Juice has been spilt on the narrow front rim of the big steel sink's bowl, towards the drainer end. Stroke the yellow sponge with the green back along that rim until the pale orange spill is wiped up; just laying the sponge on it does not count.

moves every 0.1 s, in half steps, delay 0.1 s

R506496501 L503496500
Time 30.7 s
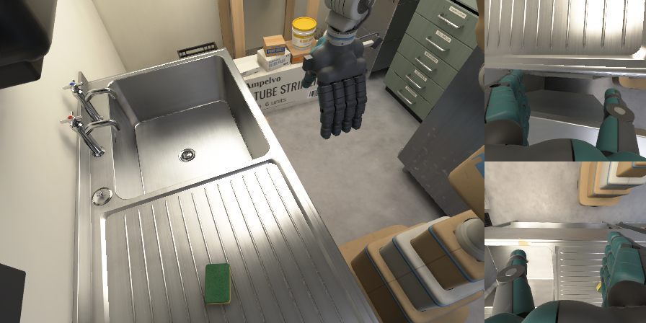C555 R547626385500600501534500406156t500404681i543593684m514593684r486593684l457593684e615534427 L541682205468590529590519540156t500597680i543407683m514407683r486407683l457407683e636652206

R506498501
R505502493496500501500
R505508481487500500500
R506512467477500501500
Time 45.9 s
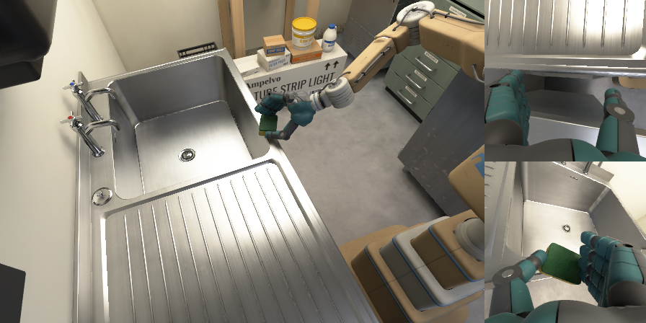C555 R513681419418557512488463592066t500449680i543540683m514540683r486540683l457540683e631617460 L541682205468590529590519540156t500597680i543407683m514407683r486407683l457407683e636652206

R491496533
R481496562
R480496573
R480494576
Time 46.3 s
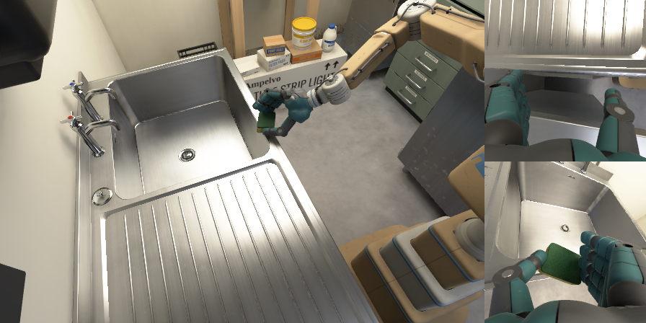C555 R510681427418557511487464592066t500449680i543540683m514540683r486540683l457540683e630613461 L541682205468590529590519540156t500597680i543407683m514407683r486407683l457407683e636652206

R480494570
R483494555502500499500
R486494537503500495500
R483494524506500488500
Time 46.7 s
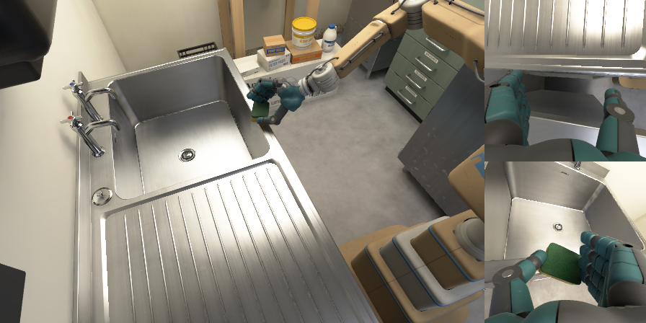C555 R505681440419558511486464592066t500449680i543540683m514540683r486540683l457540683e627604461 L541682205468590529590519540156t500597680i543407683m514407683r486407683l457407683e636652206

R480496514507502484500
R484498493506502482500
R491500474506500482500
R499500464504498486500
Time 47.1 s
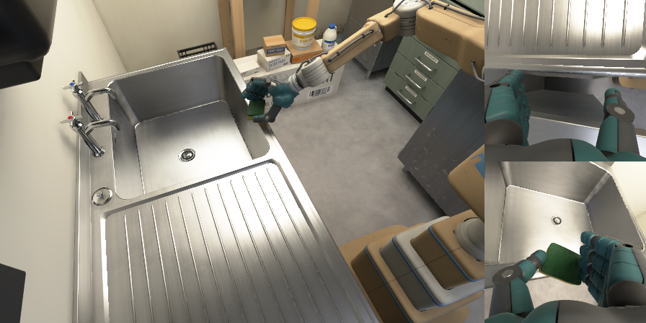C555 R500681441427567514482461591066t500449680i543540683m514540683r486540683l457540683e624608460 L541682205468590529590519540156t500597680i543407683m514407683r486407683l457407683e636652206

R506498459502500490500
R515496452502500496500
R523496440
R527496434
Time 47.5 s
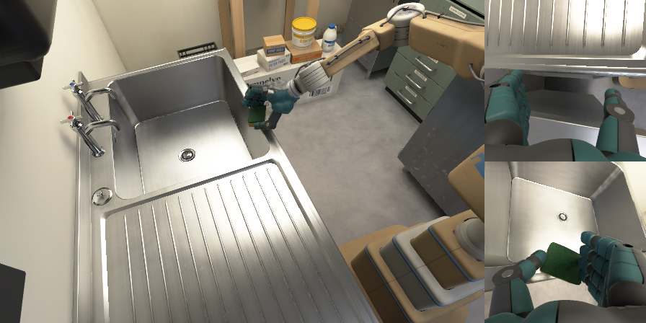C555 R502682432431571516479460589066t500449680i543540683m514540683r486540683l457540683e621616458 L541682205468590529590519540156t500597680i543407683m514407683r486407683l457407683e636652206

R525494433
R524494434
R521488437498500504500
R511472437495500509500
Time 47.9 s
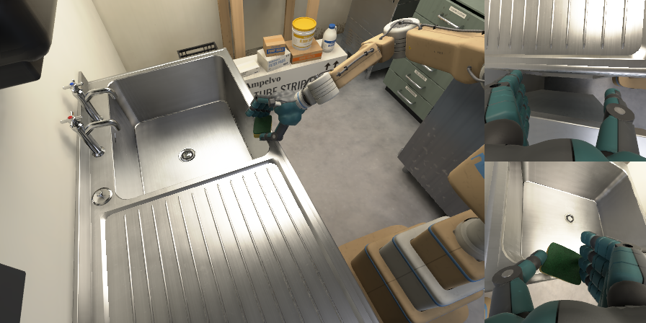C555 R506681418431570515479460589066t500449680i543540683m514540683r486540683l457540683e621626455 L541682205468590529590519540156t500597680i543407683m514407683r486407683l457407683e636652206

R502458439494500515500
R498456447496500514500
R498464460496500511500
R500476474496500508500
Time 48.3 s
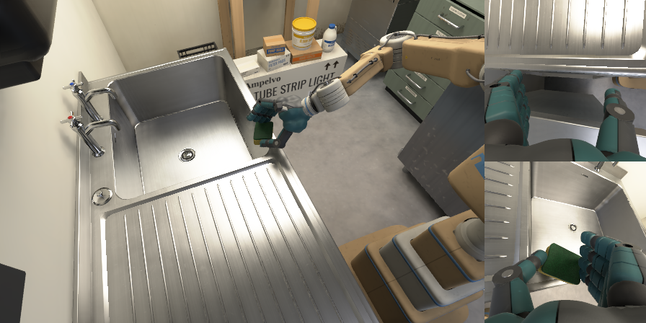C555 R507674406425564513483461591066t500449680i543540683m514540683r486540683l457540683e620634452 L541682205468590529590519540156t500597680i543407683m514407683r486407683l457407683e636652206

hold
R503494497
R503494500
hold
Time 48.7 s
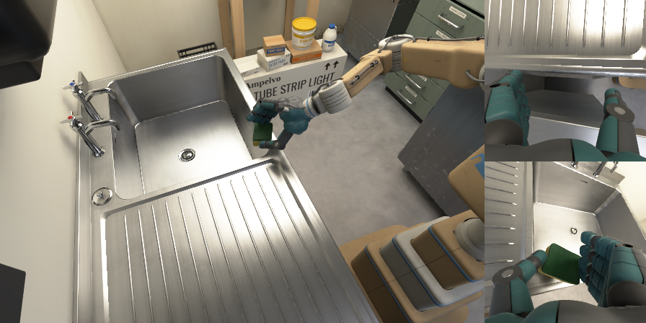C555 R506672404423563512484462591066t500449680i543540683m514540683r486540683l457540683e620636451 L541682205468590529590519540156t500597680i543407683m514407683r486407683l457407683e636652206

hold
hold
hold
R504494499
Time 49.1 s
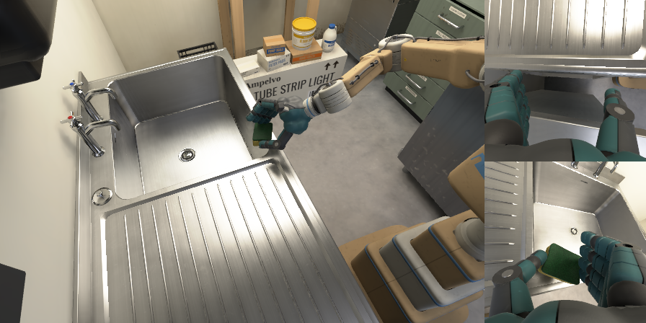C555 R506672404423563512484462591066t500449680i543540683m514540683r486540683l457540683e619636451 L541682205468590529590519540156t500597680i543407683m514407683r486407683l457407683e636652206

R503494497
R503494497
hold
hold
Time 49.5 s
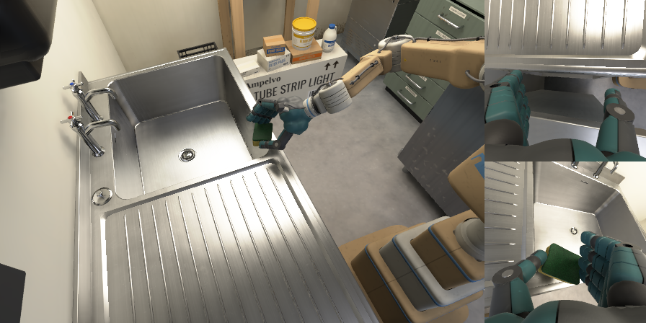C555 R506672403423563512484462591066t500449680i543540683m514540683r486540683l457540683e619636451 L541682205468590529590519540156t500597680i543407683m514407683r486407683l457407683e636652206

R499496483
R493496459
R486496432500498500500
R479496414500496500500
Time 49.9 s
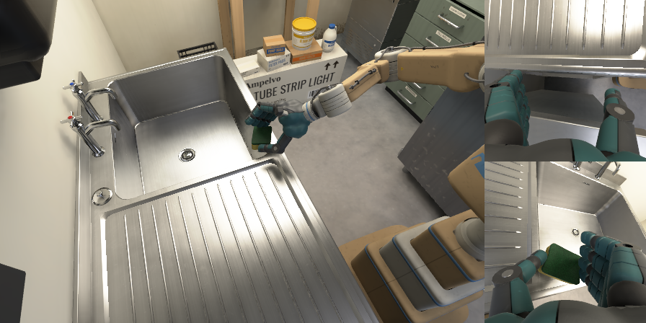C555 R505672398423563512484462591066t500449680i543540683m514540683r486540683l457540683e618643446 L541682205468590529590519540156t500597680i543407683m514407683r486407683l457407683e636652206

R476496404
R476494401500498503500
R477494400500496503500
R477496400
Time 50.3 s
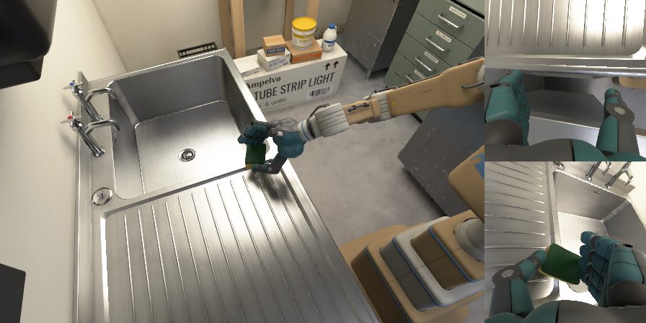C555 R499672377422562510482462591066t500449680i543540683m514540683r486540683l457540683e610666420 L541682205468590529590519540156t500597680i543407683m514407683r486407683l457407683e636652206

R477496400498498501500
R476496398498496501500
R475496399
R476496401500496503500
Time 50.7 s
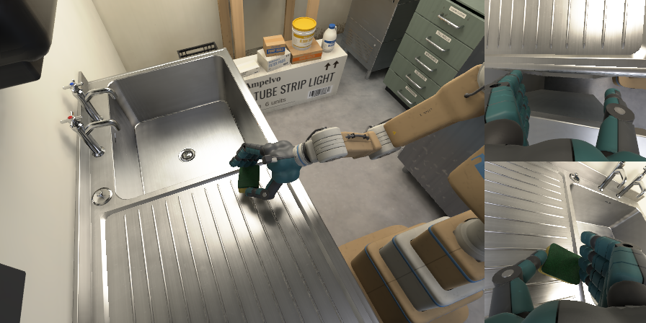C555 R493671356422562508480462590066t500449680i543540683m514540683r486540683l457540683e604676390 L541682204468590529590519540156t500597680i543407683m514407683r486407683l457407683e636652206

R477494402
R476494404498496501500
R474496402497496503500
R476498404
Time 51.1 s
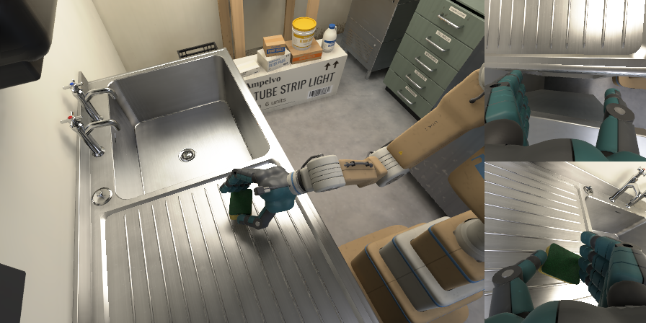C555 R487671334421561506478462590066t500449680i543540683m514540683r486540683l457540683e601676366 L541682204468590529590519540156t500597680i543407683m514407683r486407683l457407683e637652206

R476496404500496503500
R476494404
R475496407498496501500
R475496407497496503500
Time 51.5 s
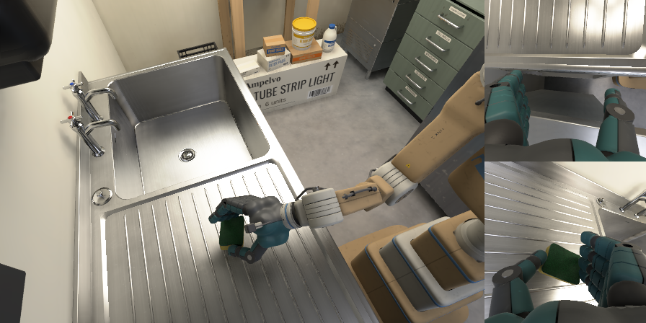C555 R481671312420560505477462589066t500449680i543540683m514540683r486540683l457540683e598671348 L541682204468590529590519540156t500597680i543407683m514407683r486407683l457407683e637652206

R475496407497496503500
R475498409497496503500
R478502420
R482510434498498501500
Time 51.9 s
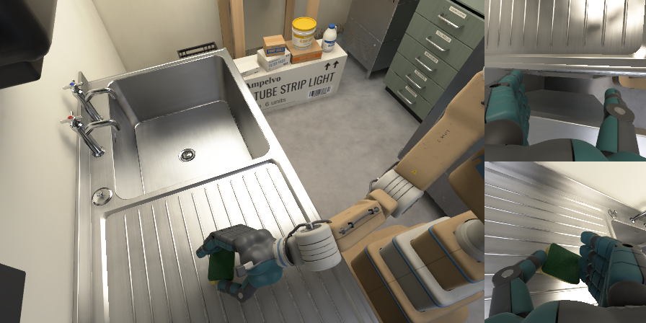C555 R475671291420559503475462589066t500449680i543540683m514540683r486540683l457540683e593662335 L541682204468590529590519540156t500597680i543407683m514407683r486407683l457407683e637652206

R490520459
R495530484498498501500
R498534501
R501532507
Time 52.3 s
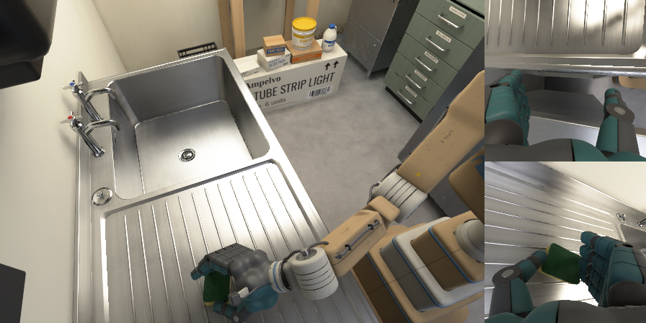C555 R472676282419559502474462589066t500449680i543540683m514540683r486540683l457540683e591656330 L541682204468590529590519540156t500597680i543407683m514407683r486407683l457407683e637652206

R502518506
hold
hold
hold
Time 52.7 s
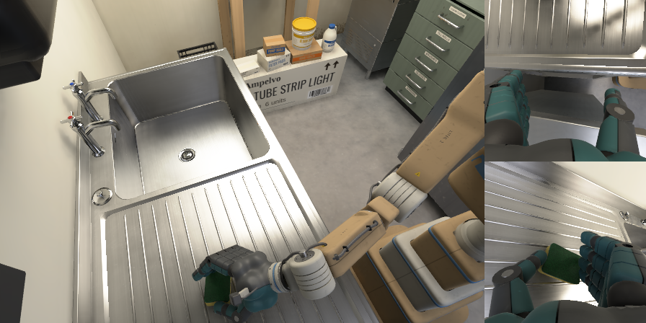C555 R472680282419559502474462589066t500449680i543540683m514540683r486540683l457540683e592657331 L541682204468590529590519540156t500597680i543407683m514407683r486407683l457407683e637652206

hold
hold
R501498504
R499498506
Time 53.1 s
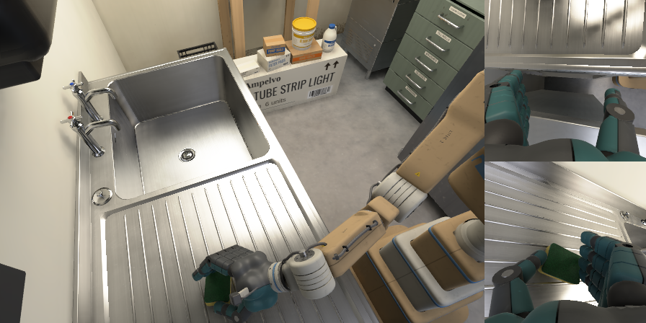C555 R472680282419559502474463589066t500449680i543540683m514540683r486540683l457540683e592657331 L541682204468590529590519540156t500597680i543407683m514407683r486407683l457407683e637652206

hold
hold
hold
R504496505498500501500t500500501i500502501m500502501r500502501l500502501
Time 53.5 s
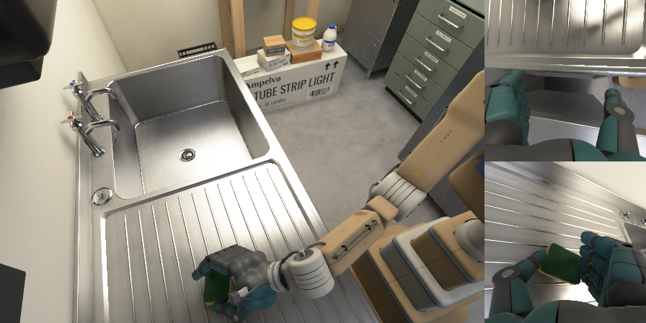C555 R472680283419559502474463589066t500449680i543540683m514540683r486540683l457540683e591657331 L541682204468590529590519540156t500597680i543407683m514407683r486407683l457407683e637652206

R504496505496502501500t500489501i500515502m500515502r500515502l500515502
R503496503493504501500t500477501i500530501m500530501r500530501l500530501
R501496504493504501500t500473499i500534499m500534499r500534499l500534499
R502496506493504501500t500477499l500526498
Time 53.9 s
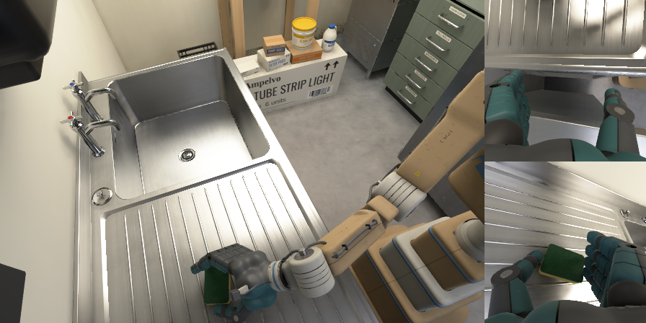C555 R472680283419559501476466591096t500437682i543559685m514559685r486559685l457559685e592658331 L541682204468590529590519540156t500597680i543407683m514407683r486407683l457407683e637652206

R502496506492504499500t500486498l500513498
R501492504492504499500t500493499
R501486504494504499500
R503476503496504501500
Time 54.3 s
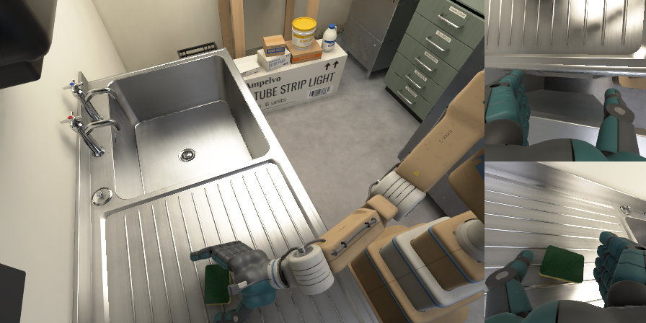C555 R472679283419559500479471593130t500421680i543577683m514577683r486577683l457577683e592658332 L541682204468590529590519540156t500597680i543407683m514407683r486407683l457407683e637652206

R504462505496502501500
R504446507496502501500
R504434515497502500500
R512426527497502500500
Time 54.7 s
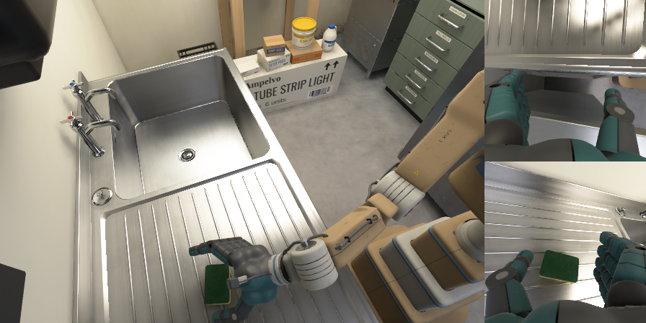C555 R472671284419558500481474595131t500420680i543577683m514577683r486577683l457577683e591657332 L541682204468590529590519540156t500597680i543407683m514407683r486407683l457407683e637652206

R519424542
R524434555499502498500
R527448558499502498500
R520466543
